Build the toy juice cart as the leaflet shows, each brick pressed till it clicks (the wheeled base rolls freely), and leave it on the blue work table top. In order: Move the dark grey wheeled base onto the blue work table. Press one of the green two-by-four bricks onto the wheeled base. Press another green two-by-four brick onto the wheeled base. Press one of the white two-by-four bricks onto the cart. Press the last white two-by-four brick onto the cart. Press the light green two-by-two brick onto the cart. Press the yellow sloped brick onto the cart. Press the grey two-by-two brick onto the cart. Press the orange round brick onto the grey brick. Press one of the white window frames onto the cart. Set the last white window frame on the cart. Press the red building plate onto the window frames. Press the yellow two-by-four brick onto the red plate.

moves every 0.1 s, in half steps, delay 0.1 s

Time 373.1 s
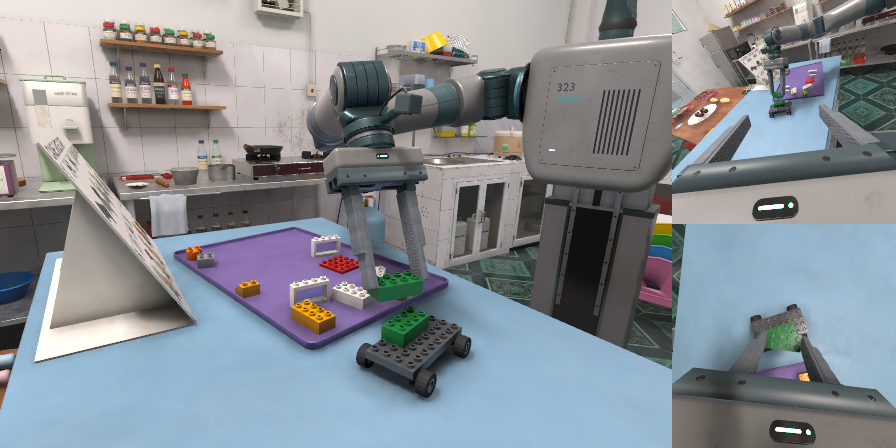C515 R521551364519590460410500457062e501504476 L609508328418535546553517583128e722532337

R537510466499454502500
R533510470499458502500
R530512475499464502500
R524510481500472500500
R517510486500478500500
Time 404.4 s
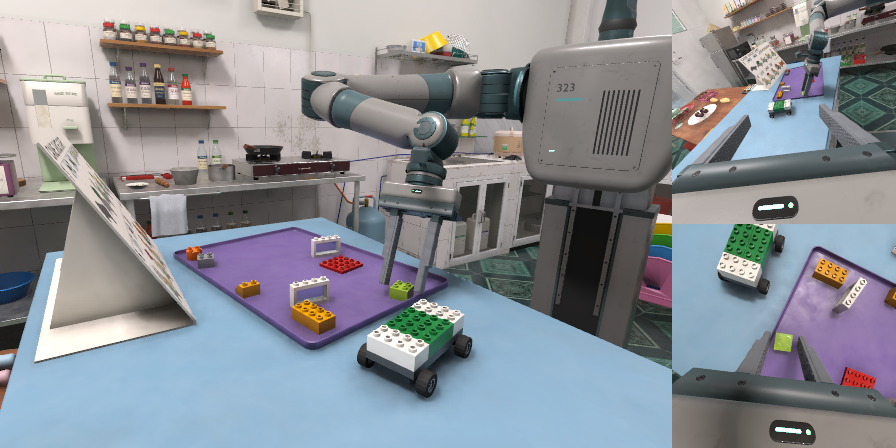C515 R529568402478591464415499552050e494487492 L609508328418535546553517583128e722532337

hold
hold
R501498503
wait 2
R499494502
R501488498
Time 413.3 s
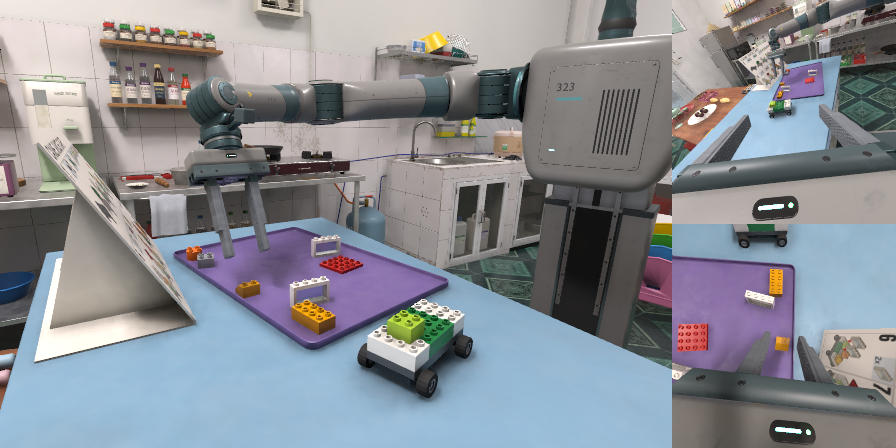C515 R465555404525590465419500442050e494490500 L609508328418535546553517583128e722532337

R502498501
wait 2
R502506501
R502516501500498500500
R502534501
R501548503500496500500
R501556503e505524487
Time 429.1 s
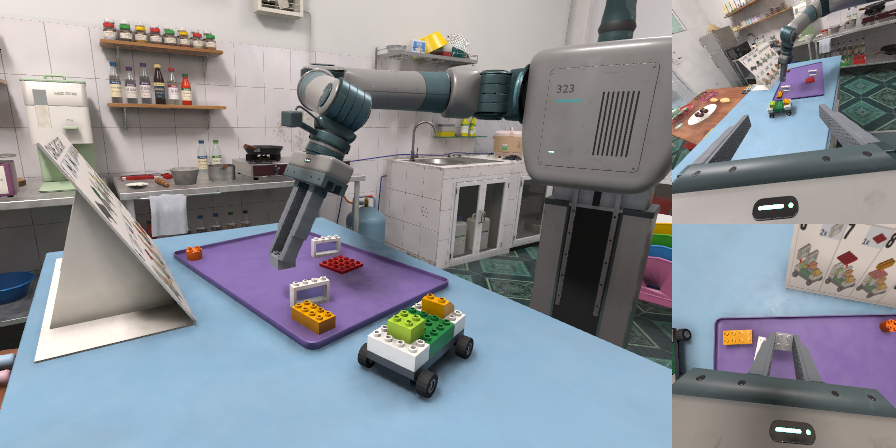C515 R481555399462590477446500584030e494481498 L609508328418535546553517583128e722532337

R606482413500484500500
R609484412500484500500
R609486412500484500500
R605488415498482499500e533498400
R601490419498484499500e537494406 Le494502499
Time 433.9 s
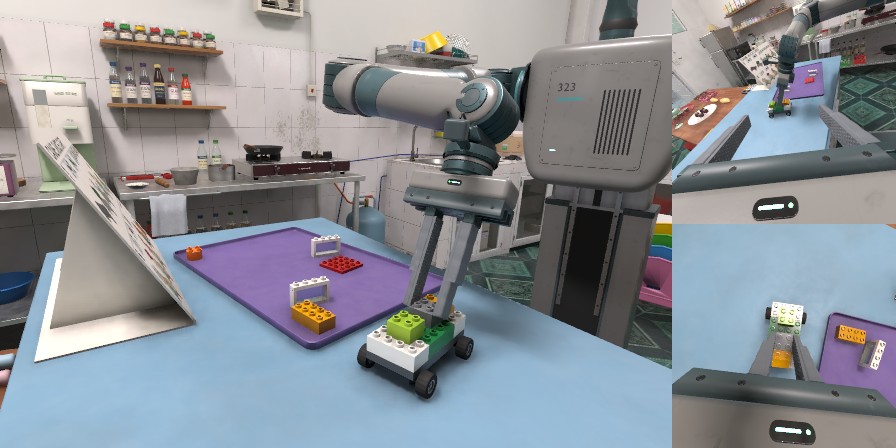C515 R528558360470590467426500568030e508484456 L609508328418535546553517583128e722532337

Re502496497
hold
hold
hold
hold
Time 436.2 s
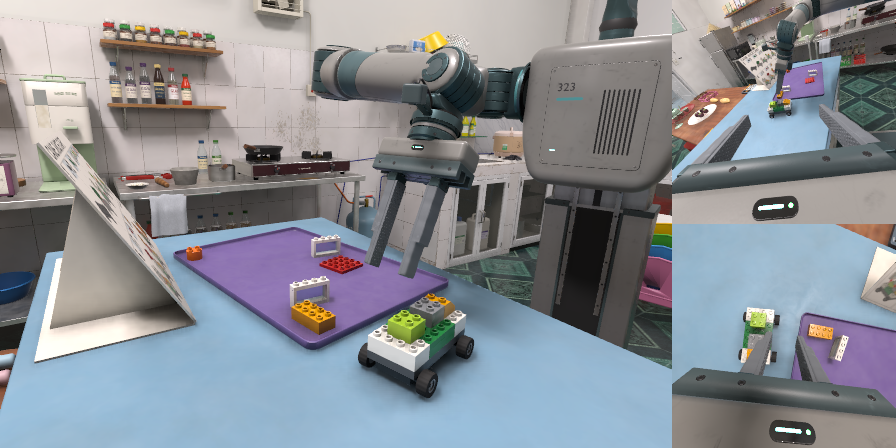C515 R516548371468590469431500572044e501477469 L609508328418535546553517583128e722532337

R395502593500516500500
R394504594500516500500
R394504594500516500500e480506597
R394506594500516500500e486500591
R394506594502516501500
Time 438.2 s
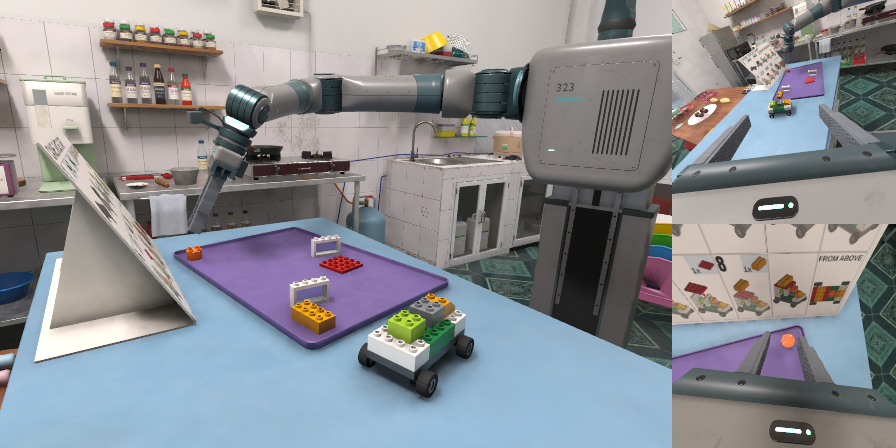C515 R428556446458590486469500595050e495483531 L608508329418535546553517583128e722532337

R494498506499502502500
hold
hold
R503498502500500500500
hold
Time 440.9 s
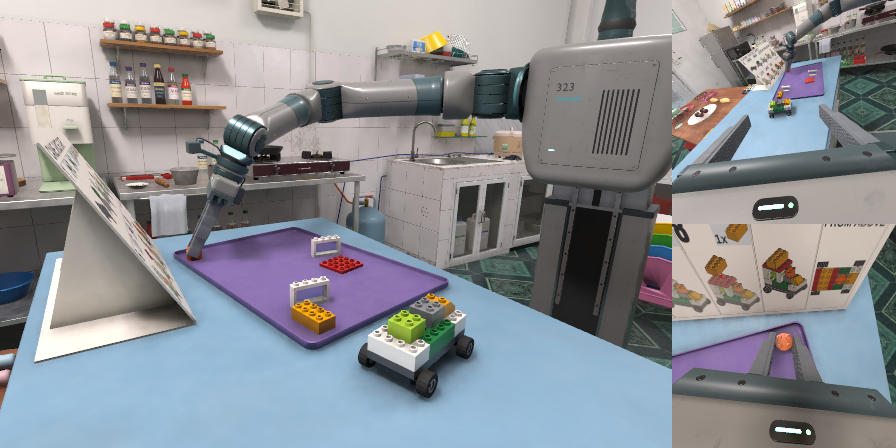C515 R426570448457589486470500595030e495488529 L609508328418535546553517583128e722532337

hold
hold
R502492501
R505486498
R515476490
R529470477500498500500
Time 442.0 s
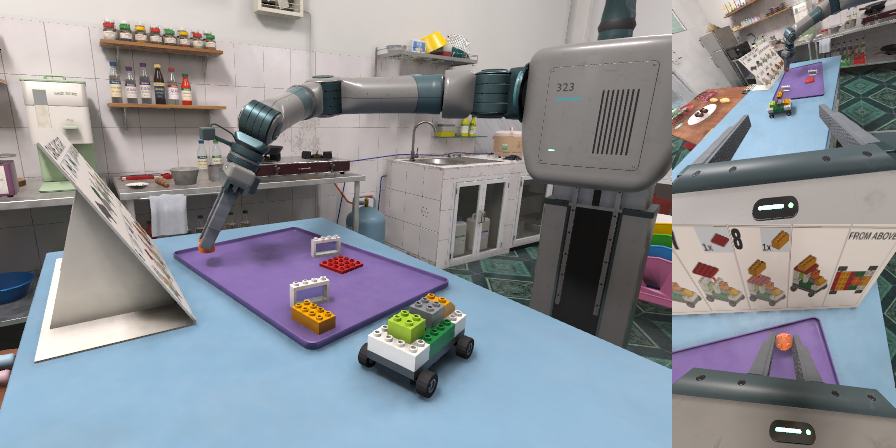C515 R437562438458589485467500594030e494485527 L609508328418535546553517583128e722531337

R606476413501492498500e491488438
R606476413500490500500e495484428
R606478413500490500500e496484429
R606480413500490500500e497492423
R606482413501490498500e501492413 Le492504498
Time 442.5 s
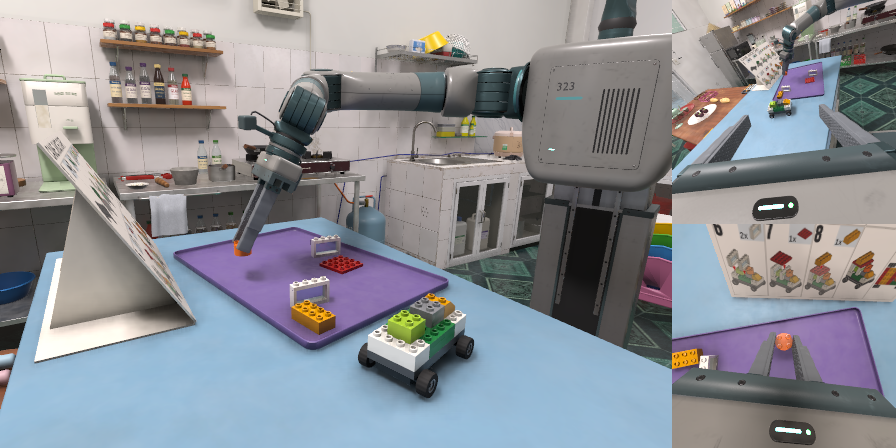C515 R460557418458589482460500592030e493482514 L609508328418535546553517583128e722531337

R606480410501490498500e504492408
R605482412500492500500e507494405
R606480410498492499500e512492401
R606480413498490499500e516488401
R606480413498490499500
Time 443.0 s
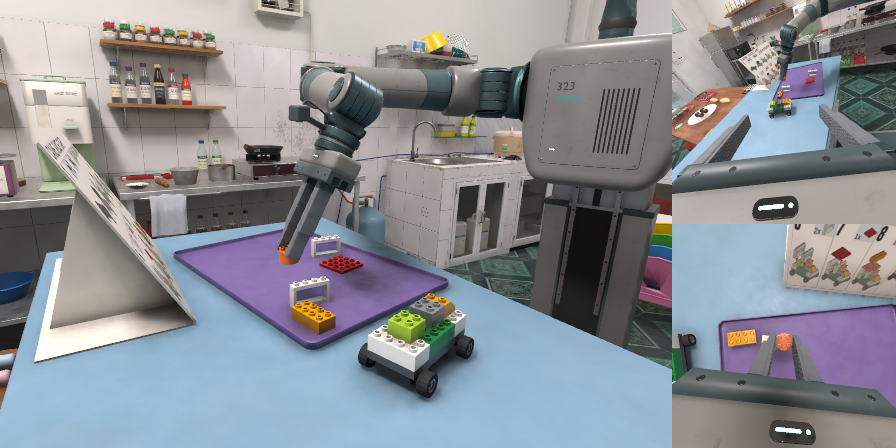C515 R484553398460589480454499589030e494480495 L609508328418535546553516583128e722532337

R606482413500490500500
R606484413500490500500
R606486413500490500500
R604488414498490499500e543498391
R603490415498492499500e547494396
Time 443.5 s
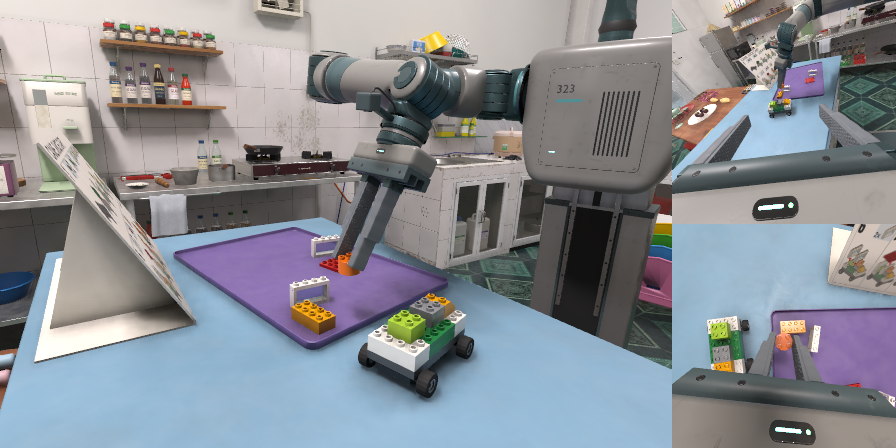C515 R507550379462589477448499585030e500478472 L609508328418535546553517583128e722532337

R592494426498492499500
R578502438
R556504453498494499500
R538510469
R519510486
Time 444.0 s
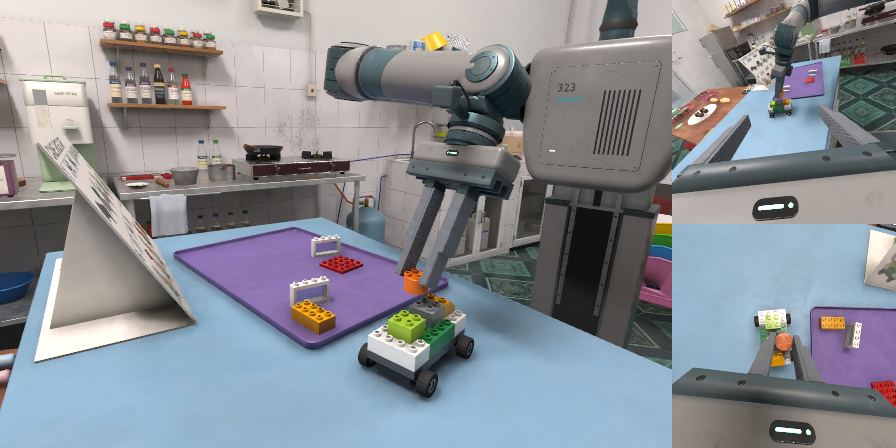C515 R526549362463590475443500582030e509478453 L609508328418535546553517583128e722532337

R509508496
hold
hold
hold
hold
hold
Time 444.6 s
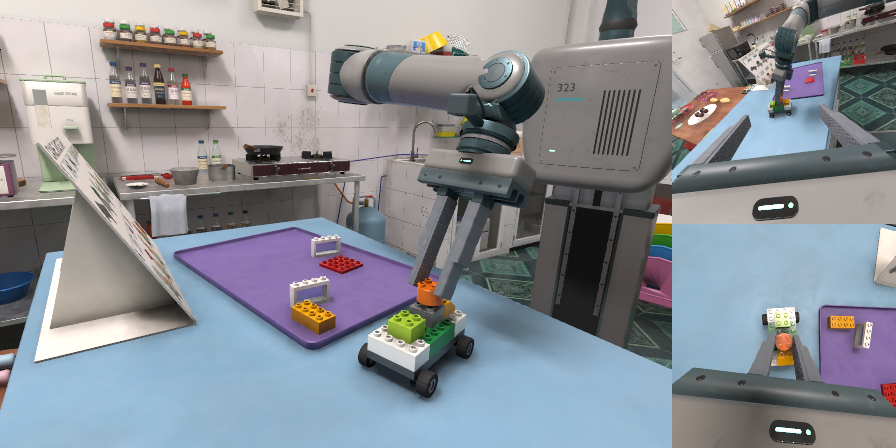C515 R529551360464590474442500582030e511479451 L609508328418535546553517583128e722532337

R500498504
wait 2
R498502503502500501500
R498504503501498503500
R497506505
hold
R501500503
R504500500
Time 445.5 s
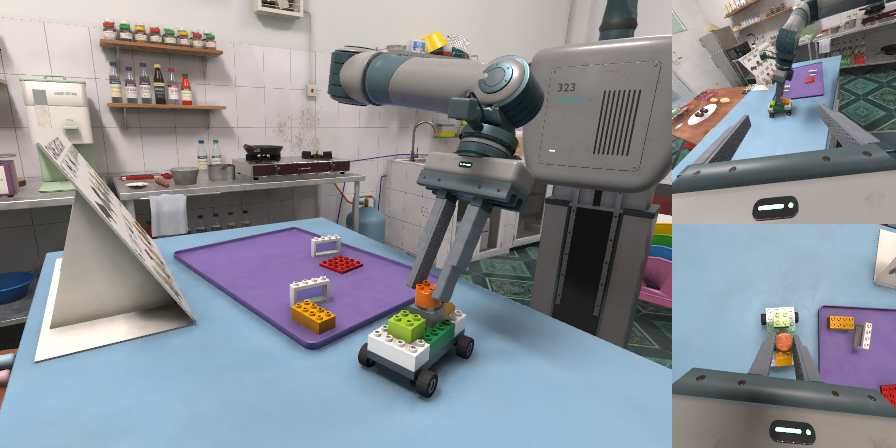C515 R528552360463589474442499581030e511480451 L609508328418535546553517583128e722532337

R503502499
R502506501
R499514502499500497500
R499522502500500496500
R499524502
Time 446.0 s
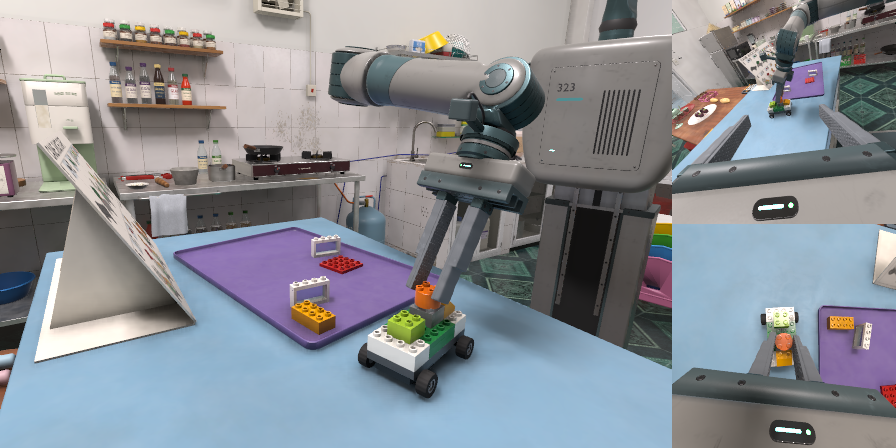C515 R528552360463589474442499581030e511480451 L609507328418535546553517583128e722532337

hold
R501514503
R503510504
R503504504
R503502504500500500500
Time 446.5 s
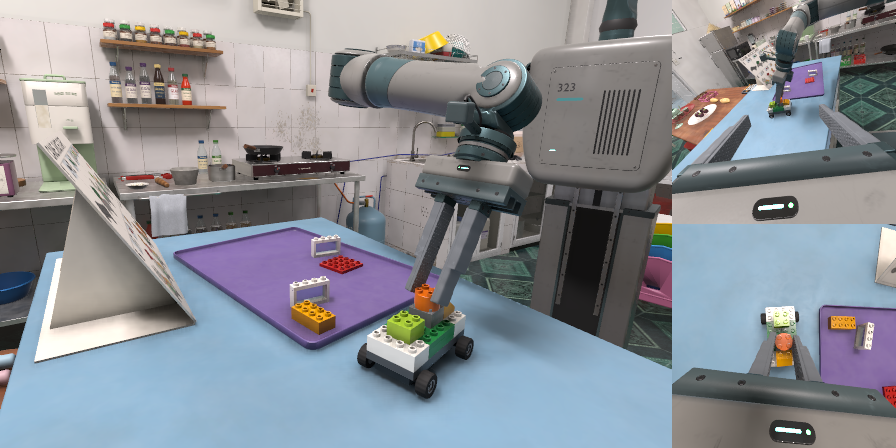C515 R528553360463589474442500581030e511481451 L609508328418535546553517583128e722532337

R503500504
hold
hold
hold
R501500503500500500514
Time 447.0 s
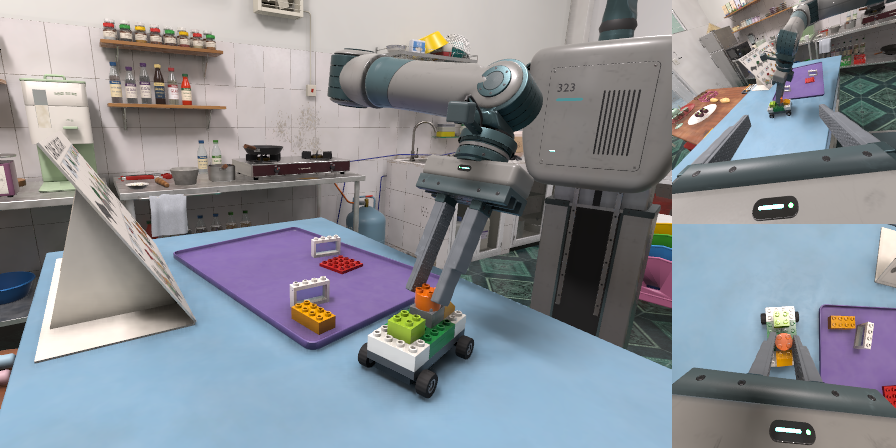C515 R528553360463589474442500581030e511481451 L609508328418535546553517583128e722532337

hold
hold
hold
R501496503
hold
hold
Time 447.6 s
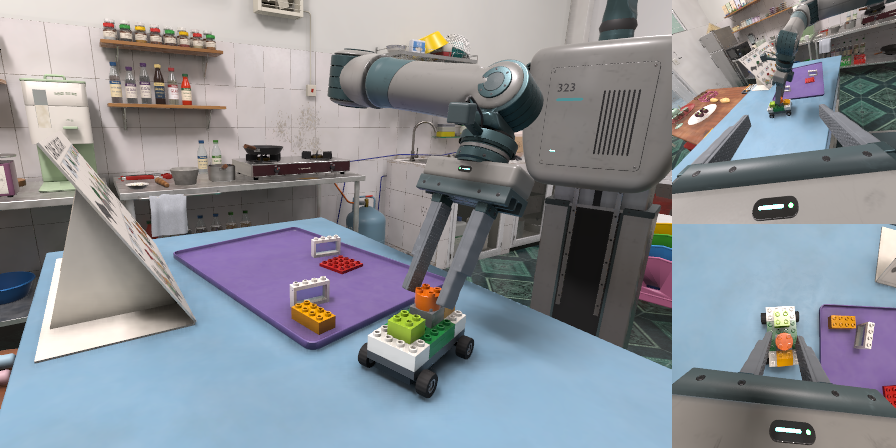C515 R529553360463589474442500581044e511481451 L609508328418535546553517583128e722532337

hold
R497494505500496500538
R493490508500494500500
R489480512500488500500
R483470518500482500500
R475458525500472500500
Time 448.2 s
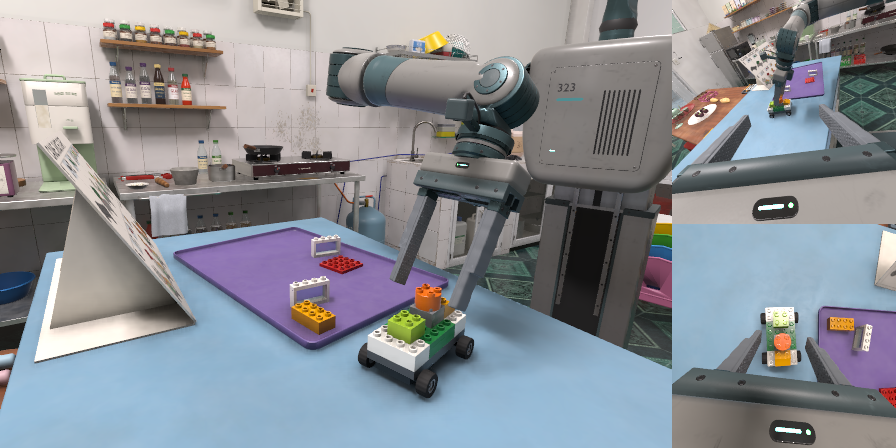C515 R528552361464589473439500579082e510480453 L609508328418535546553517583128e722532337

R468450528500464500500
R463446534501460498500e465468574
R459446537501456498500
R458452538500454500500
R460464539500452500500
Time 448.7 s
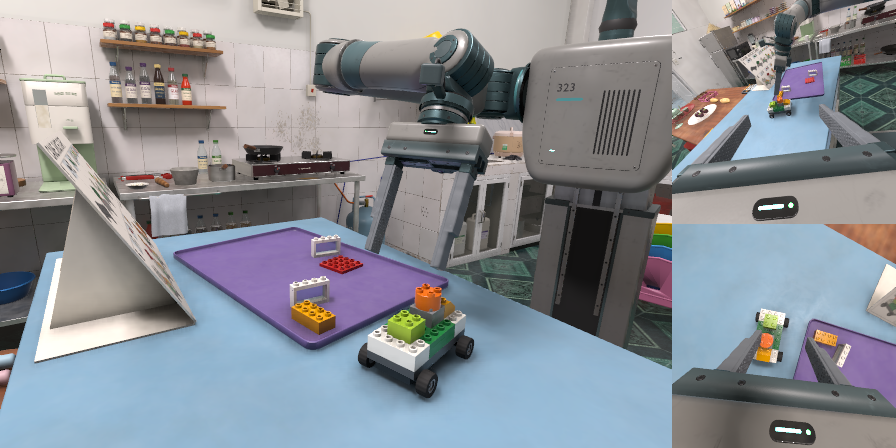C515 R521542367473590465420499561082e502474467 L609508328418535546553517583128e722532337

R460476539500452500500
R457486540501452498500
R457494540501454498500
R457498540500454500500
R460502539500452500500
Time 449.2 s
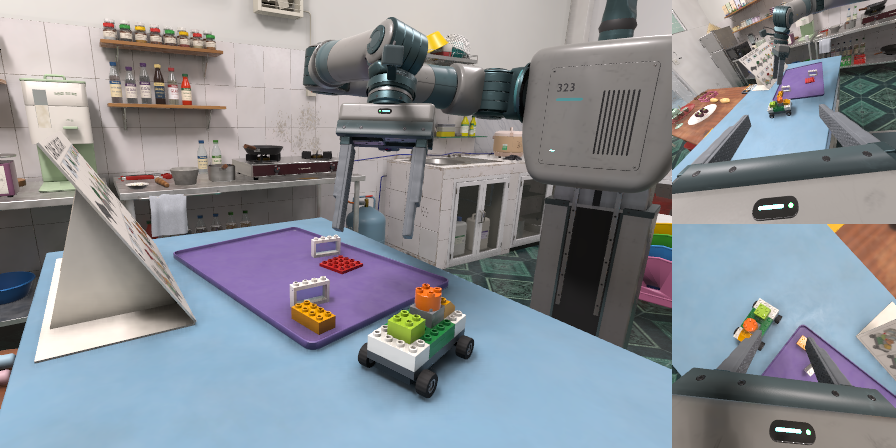C515 R511537375487590458404499528082e496474485 L609508328418535546553517583128e722532337

R460506542500452500500
R460516542500452500500
R459526544498452499500
R458538543500452500500e495530534
R458548543500454500500
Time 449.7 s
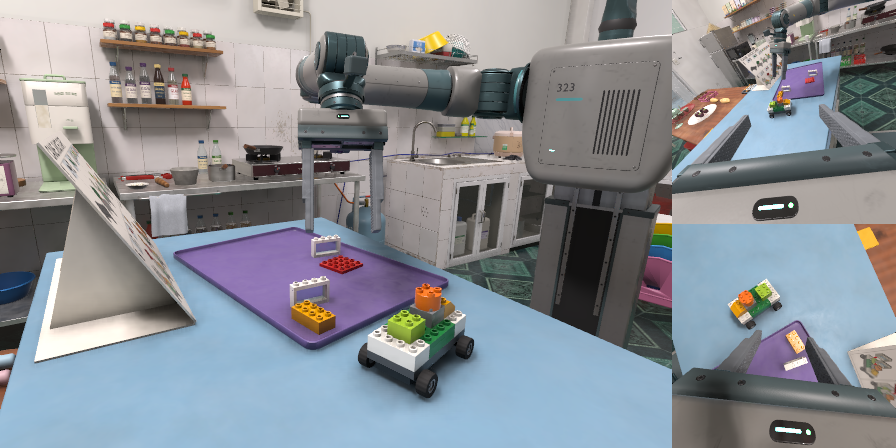C515 R502539383503590456400500491082e494479498 L609508328418535546553517583128e722532337

R461552540500456500500
R467556539500458500500
R471550532500464500500
R475542527500472500500
R485528519499482502500
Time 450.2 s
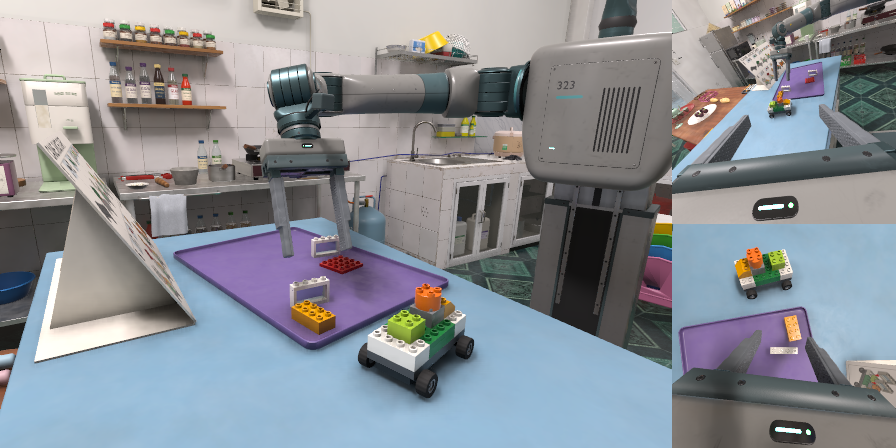C515 R494551392518590460409500459082e493486503 L609508328418535546553517583128e722531338

R490518513499488502500
hold
hold
hold
R501498503
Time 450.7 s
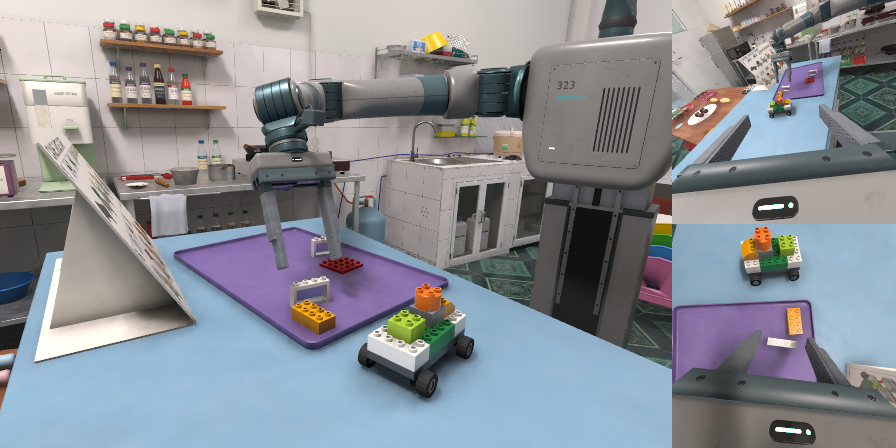C515 R491555394521590461413499451082e493489504 L609508328418535546553517583128e722531338

hold
R501500503
R501506503
R501516503
R501534503
R501548503
R501556503500498500500
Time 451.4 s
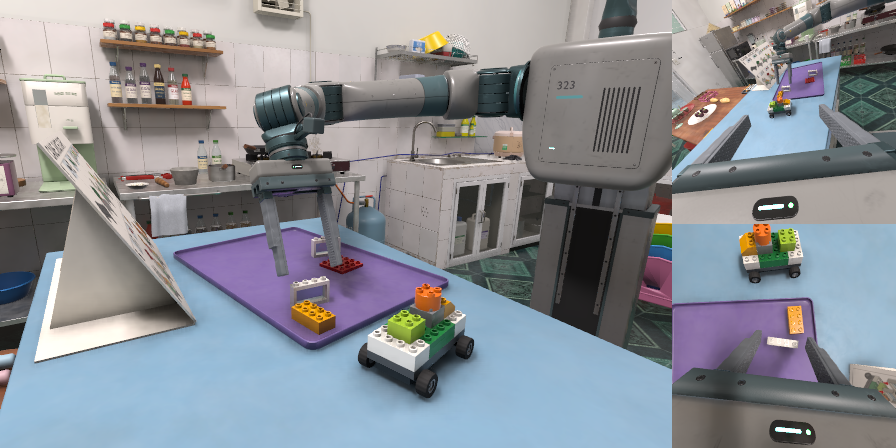C515 R491559394521590462413500451082e493491504 L609508328418535546553517583128e722531338

R501552503
R502540501
R501524503
R501510503
hold
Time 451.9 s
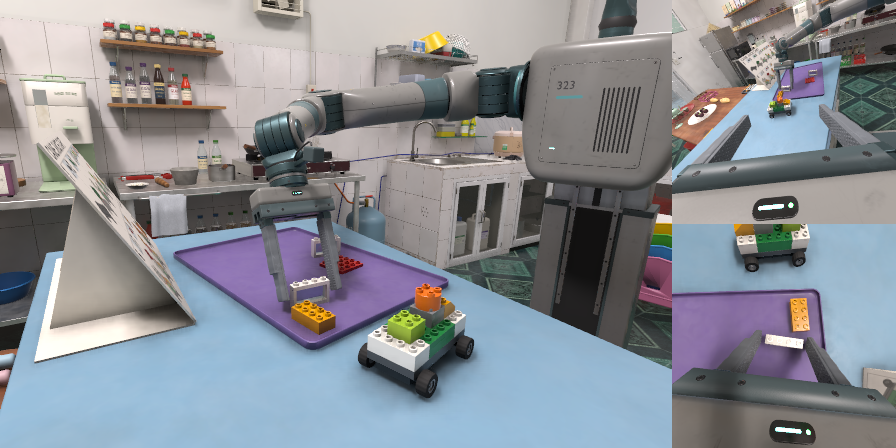C515 R491569394522590462413500450082e494496503 L609508328418535546553517583128e722531338

hold
R501498503500500500470
hold
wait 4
R500492500
R500486500
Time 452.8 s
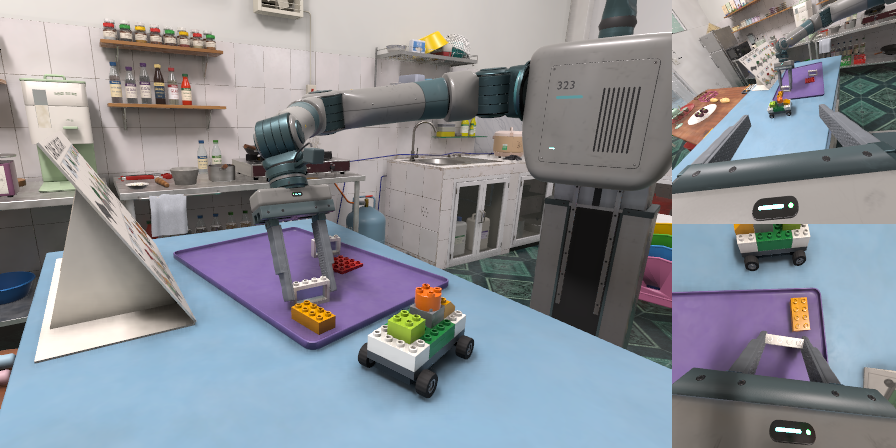C515 R491569394522590462413500450063e494496503 L609508328418535546553517583128e722531338

R503472499500502500500
R505462498500504500500
R511450492500510500500
R516442484500516500500
R524438474500524500500
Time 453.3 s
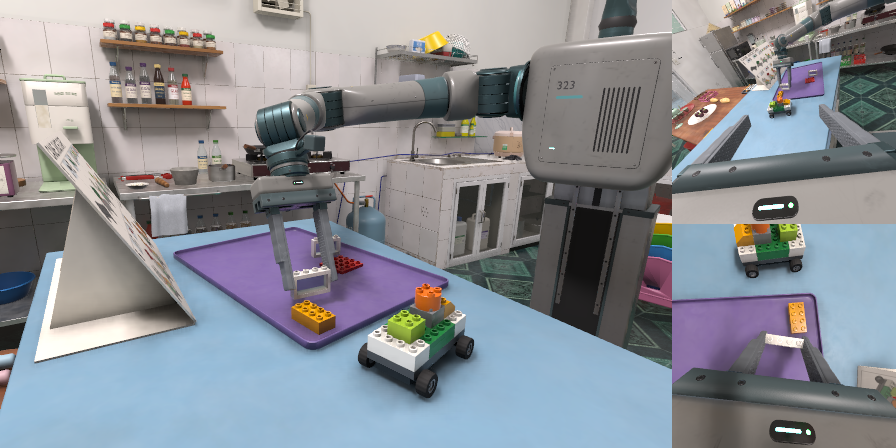C515 R492563394521590461412500453063e494493503 L609508328418535546553517583128e722531338

R531440465500532500500
R538446457500538500500e501462470
R541454452500544500500
R545460449500546500500
R545464449498548499500
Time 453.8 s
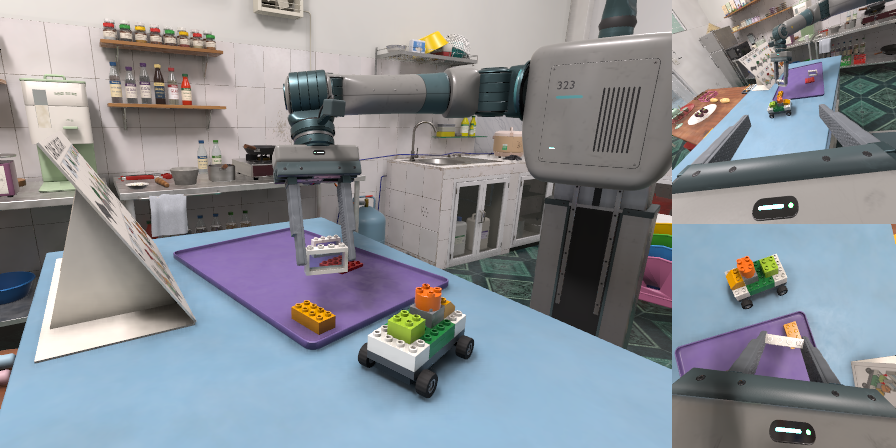C515 R498551385510590458403500476063e493485499 L609508328418535546553517583128e722531338

R545470449498548499500
R544474451498548499500
R544478451500546500500
R544480451499546502500
R544484451499548502500
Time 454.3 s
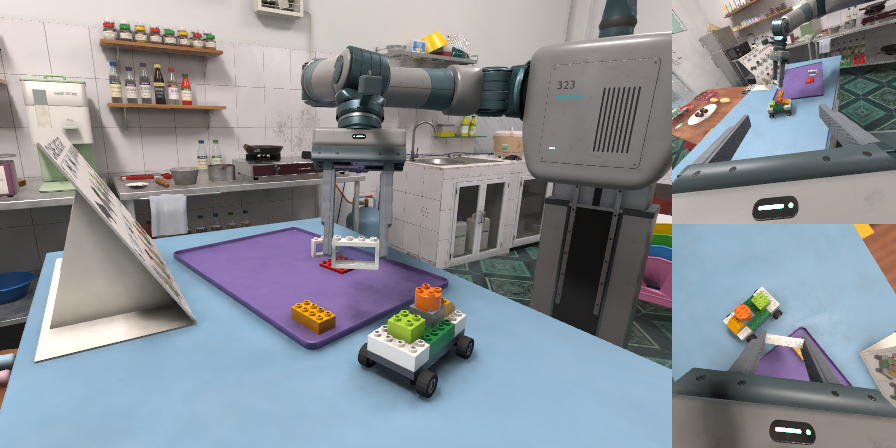C515 R508545374495590457401500512063e495480487 L609508328418535546553517583128e722531338

R545488452499548502500e527480414
R544492454500548500500
R543496456500546500500
R540502458500544500500
R534508464499540502500
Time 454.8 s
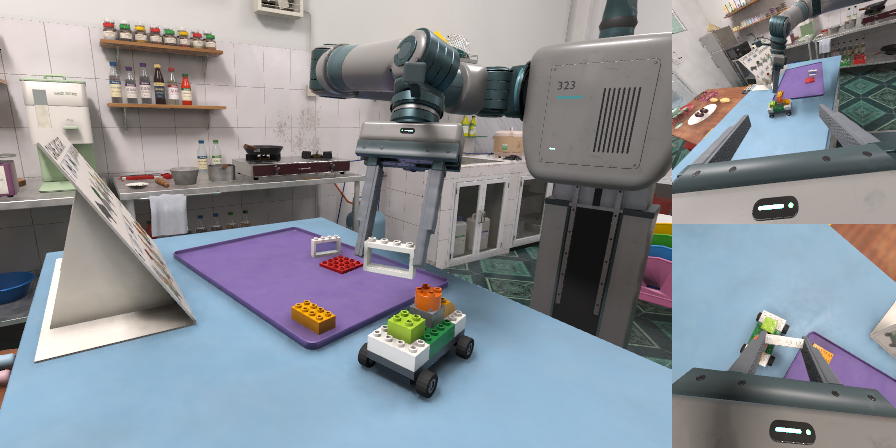C515 R518543363480590462411500546063e502476468 L609508328418535546553517583128e722531337

R529510473499532502500
R522510480499524502500
R516506488500516500500
R507506495
hold
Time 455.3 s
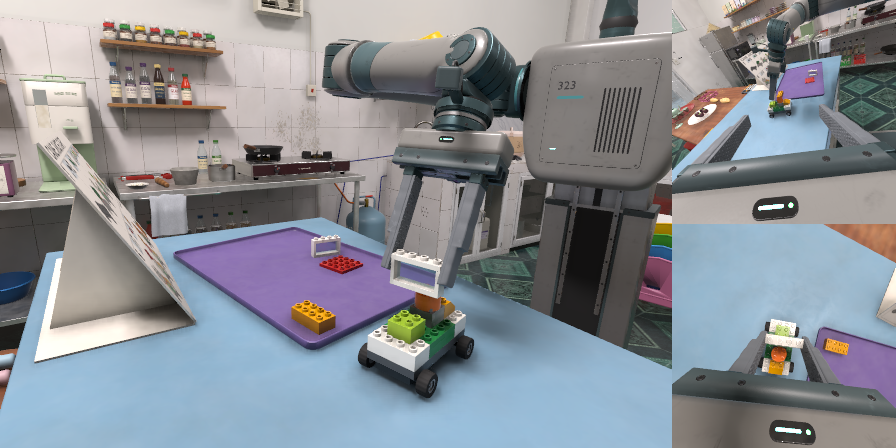C515 R524545356470590468425499566063e508477455 L609508328418535546553517583128e722531337

hold
R501498503498500499500
hold
hold
R501504503
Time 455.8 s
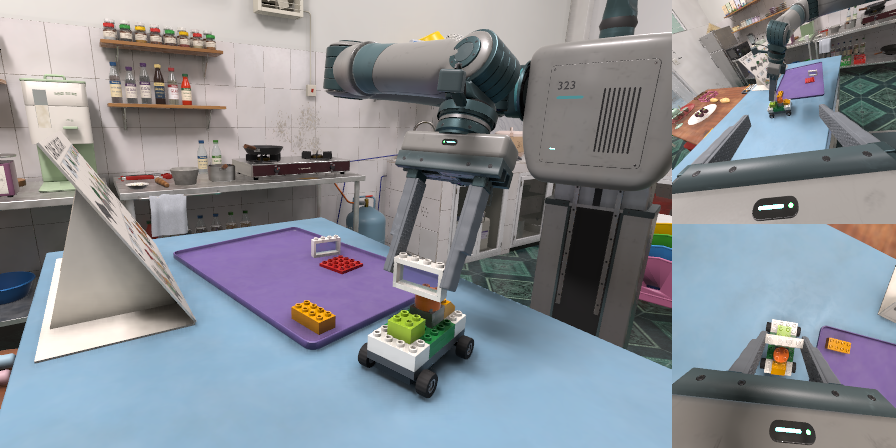C515 R524545356470590468426500567063e509477454 L609508328418535546553517583128e722531337

R501510503
R501520503
R501524503
R501524503
R501518503
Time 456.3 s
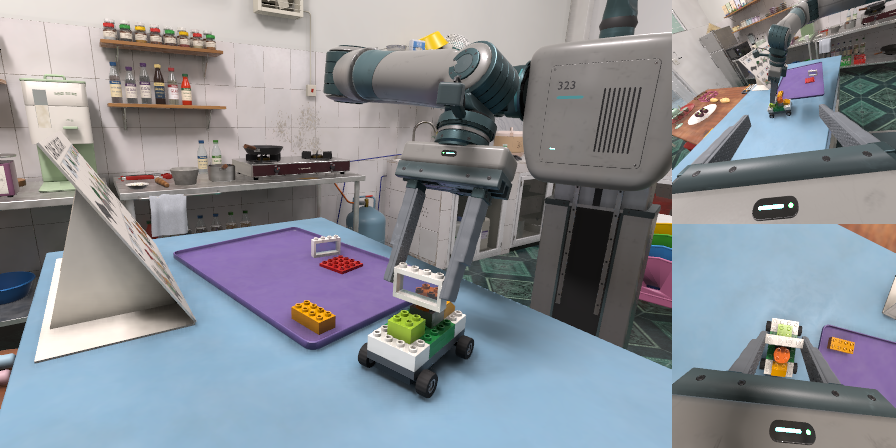C515 R525549355470590468426500567063e509479454 L609508328418535546553517583128e722531337

R500510504
R500504504
hold
hold
R501498503
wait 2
R501502503
R501508503
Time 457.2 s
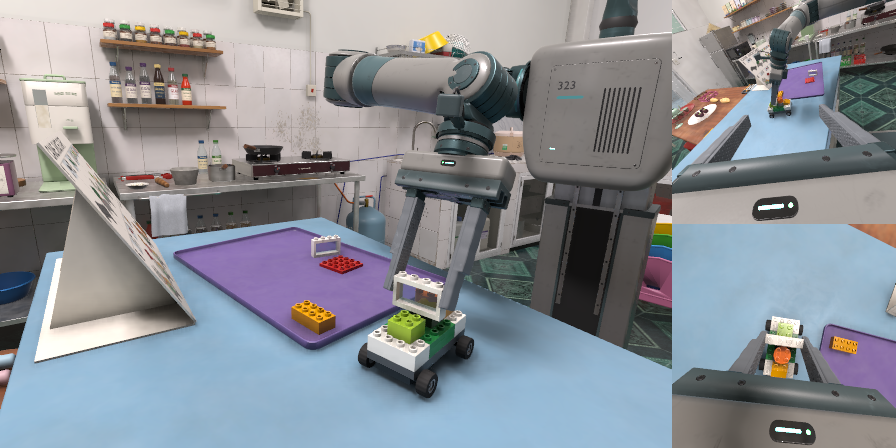C515 R525551356470590468426500567063e508481454 L609508328418535546553517583128e722531337

R501512503
R501514503
R500512504
R500510504
hold
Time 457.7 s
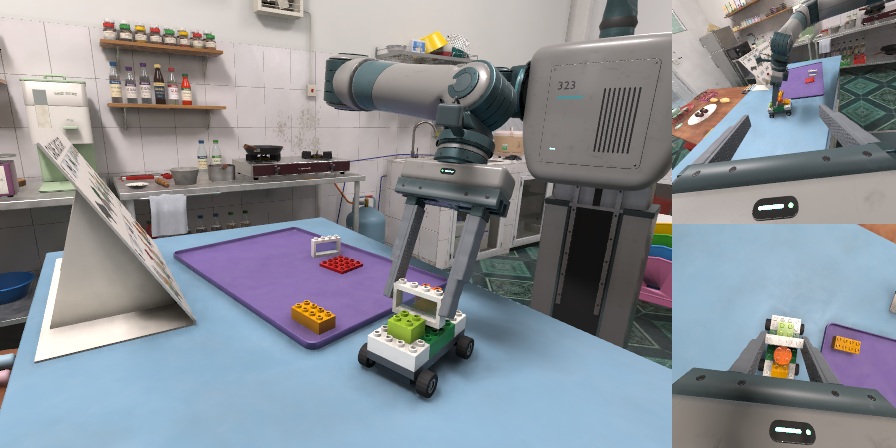C515 R525554356470590468426500567063e509483454 L609508328418535546553517583128e722531337

R501502503
hold
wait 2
R501500503
R501502503
R498504503
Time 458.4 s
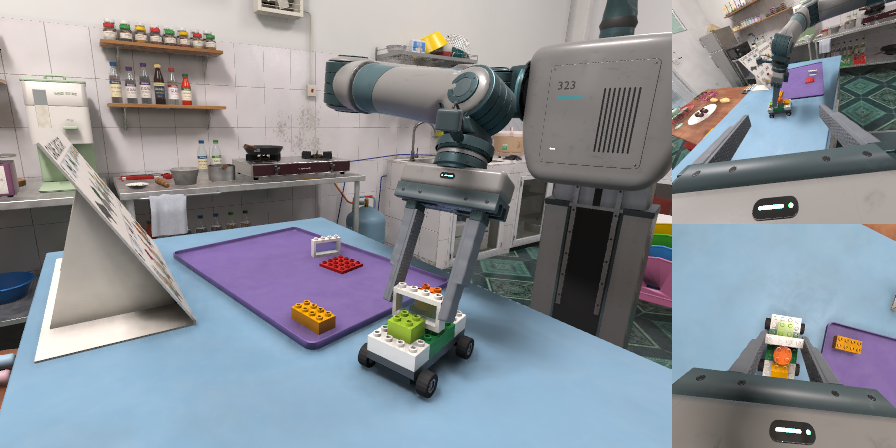C515 R525555356470590468426500567063e509483454 L609508328418535546553517583128e722531337

hold
R501502503
R504500500
R503502502
R501504503
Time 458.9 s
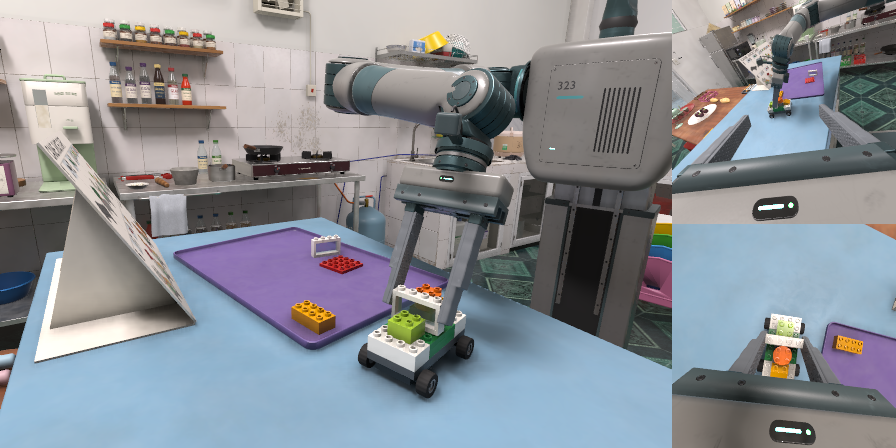C515 R525556356470590468426499567063e509484454 L609508328418535546553517583128e722531337

R499514502501500498500e504502493
R497522501e505506491
R499524502e505512491 Le492506498
hold
R500514504
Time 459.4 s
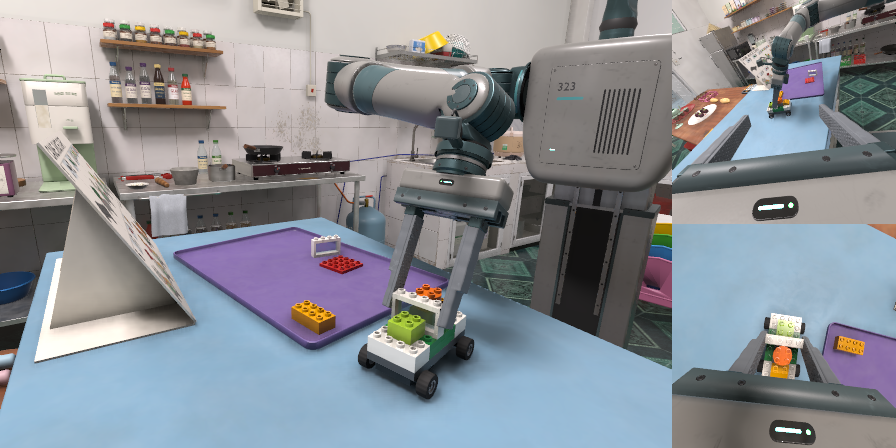C515 R524557355470590467426500567063e509483454 L609508329418535546553517583128e722532337

R500510504
R502504505
R502500505
hold
R503500504500500500500
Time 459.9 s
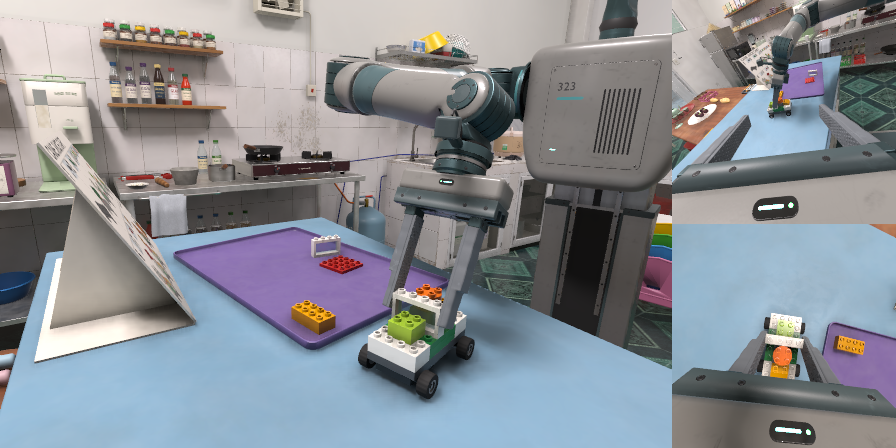C515 R525557356471590468426500567063e509483454 L609508328418535546553516583128e722532337

hold
hold
R501500503
hold
R501500503500500500514
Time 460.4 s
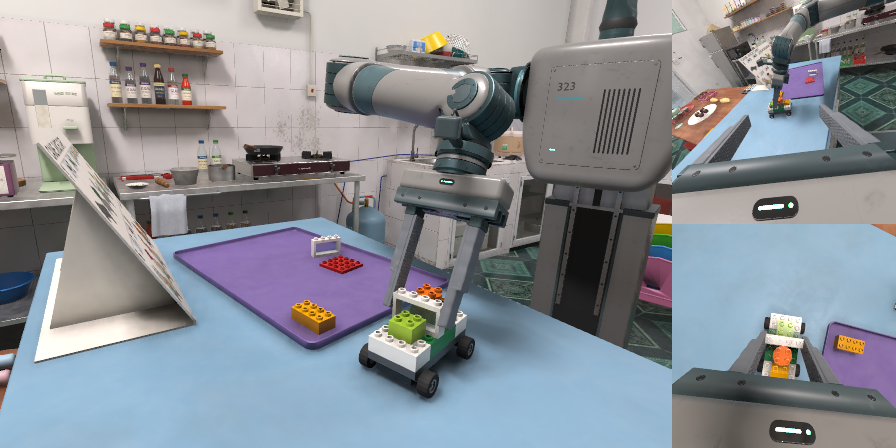C515 R525557356471590468426500567063e509483454 L609508328418535546553517583128e722532337

hold
R499498502
hold
hold
hold
R500492504
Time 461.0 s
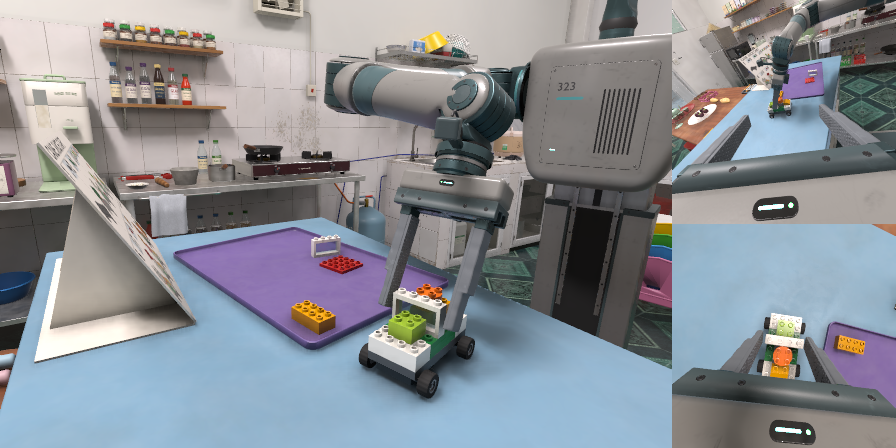C515 R525557356471590468426500567077e509484454 L609508328418535546553517583128e722532337

R500486504
R501474503
R501464503
R499452506
R497446514500496500500
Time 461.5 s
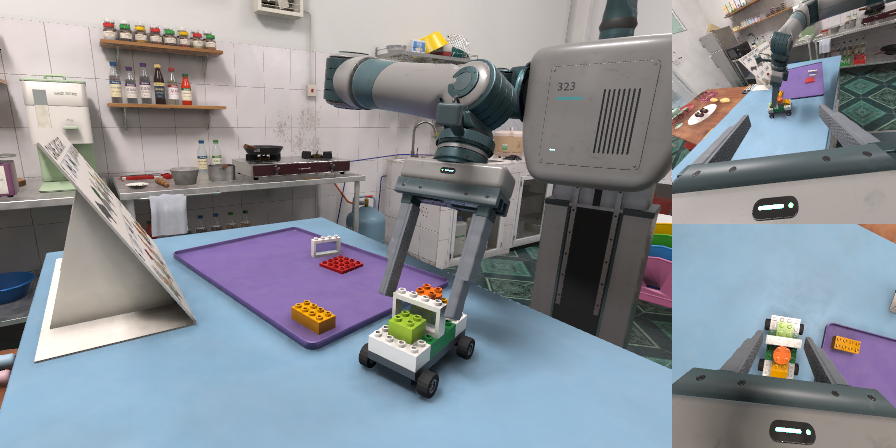C515 R525553356471590468426500567077e509482454 L609508328418535546553517583128e722532337

R492446527500492500500
R487448543500486500500
R483460564500478500500
R478472584500472500505
R472488603501466498500e453496616
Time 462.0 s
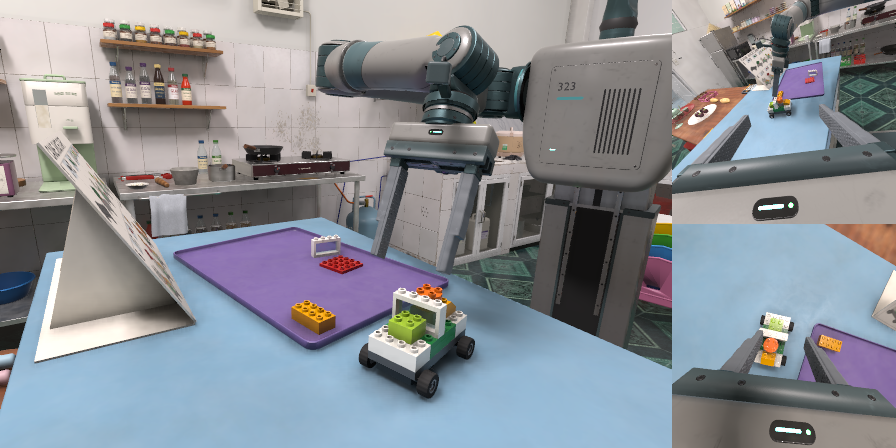C515 R522542364474590465419499559077e504476462 L609508328418535546553517583128e722532337

R468500618501460498500e454502635
R466510626501458498500e459506651
R466516630501456498500
R466516630501456498500
R463516631503456499500
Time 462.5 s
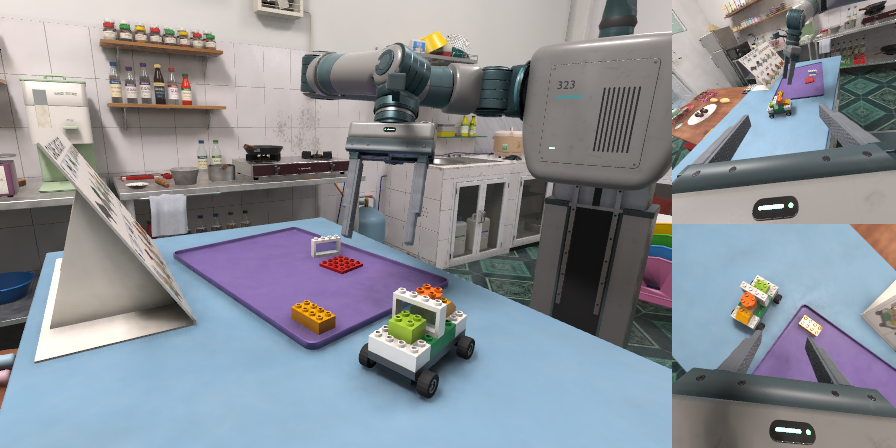C515 R515543390486590459405499532082e494476493 L609508328418535546553517583128e722532338

R465518632503456499500
R465520632501454498500
R467522633501454498500e520512644
R465522632500454500500
R466522630500456500500
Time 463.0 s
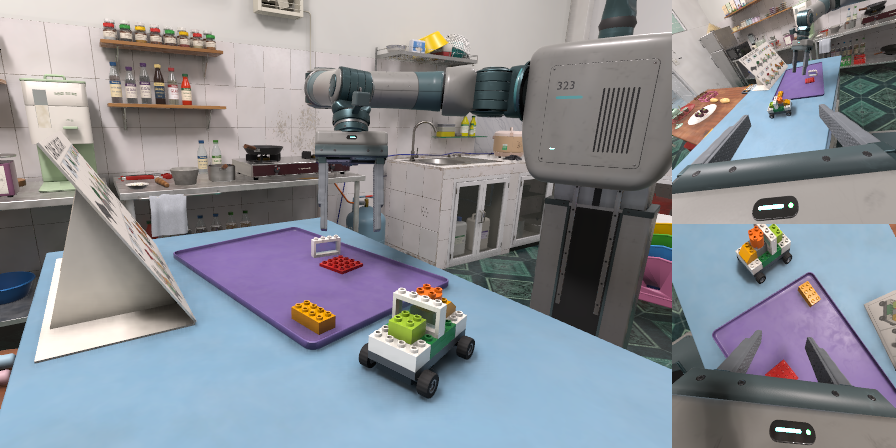C515 R507548418501590457400500497082e495480528 L609508328418535546553517583128e722532338

R467524628503456499500
R469524620503460499500
R473522609502462501500
R477518590500470500500
R482514573500476500500
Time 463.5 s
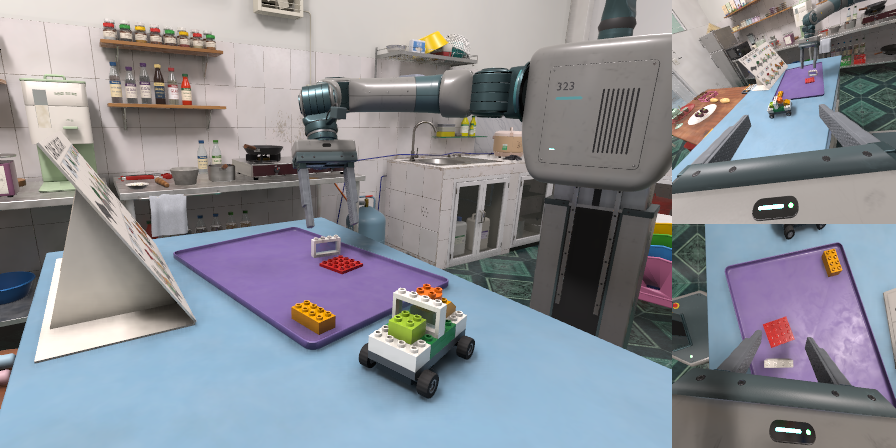C515 R500553445514591460406500467082e502483554 L609507329418535546553517583128e722532337

R488508550500482500500
R493506533502488501500
R497502517
hold
hold
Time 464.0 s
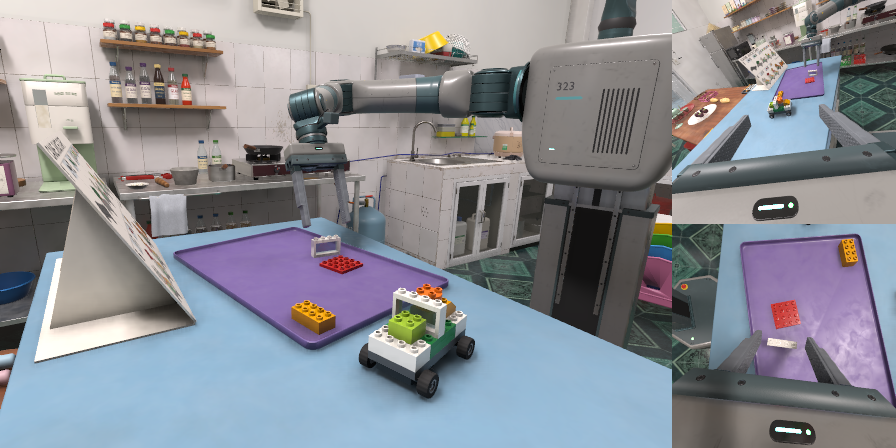C515 R497555454518591462410500457082e506484561 L609508328418535546553517583128e722532337

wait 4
R503500499
hold
hold
hold
R501506503
R501516503
